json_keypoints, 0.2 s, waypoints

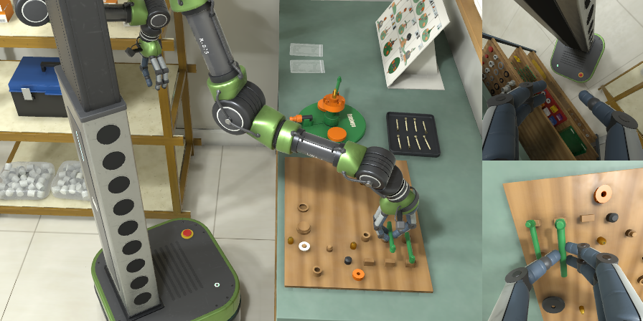R 421 -628 930, 0 0 -100, -86 50 0, 5, tips 0 -11 145, 12 11 146, -12 11 147. L 116 188 961, -9 -39 -92, -24 90 -36, 49, tips 0 34 146, 12 -32 146, -12 -33 147. Base. Camera -351 -1330 2118, 33 64 -69, 89 -46 -1
{"right": {"points": [421.1, -627.5, 1050.1, 431.6, -634.0, 930.1, 409.8, -621.3, 930.1], "thumb": [0.0, -11.3, 144.7], "index": [11.5, 11.4, 146.2], "middle": [-11.5, 10.6, 147.1]}, "left": {"points": [127.5, 234.9, 1071.3, 107.9, 219.3, 949.0, 124.7, 156.9, 973.8], "thumb": [0.0, 33.7, 145.6], "index": [11.5, -32.4, 146.2], "middle": [-11.5, -32.9, 146.7]}, "base": [0.0, 0.0, 0.000]}

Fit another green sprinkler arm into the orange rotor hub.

{"right": {"points": [423.5, -625.6, 1050.2, 431.5, -631.1, 930.2, 414.3, -621.0, 930.2], "thumb": [0.0, 5.1, 137.4], "index": [11.5, -0.7, 141.4], "middle": [-11.5, -4.3, 141.0]}, "left": {"points": [129.8, 236.9, 1070.6, 109.8, 221.3, 948.2, 126.8, 158.5, 973.4], "thumb": [0.0, 34.0, 145.6], "index": [11.5, -32.7, 146.2], "middle": [-11.5, -33.5, 146.7]}, "base": [-14.5, -7.8, -0.002]}
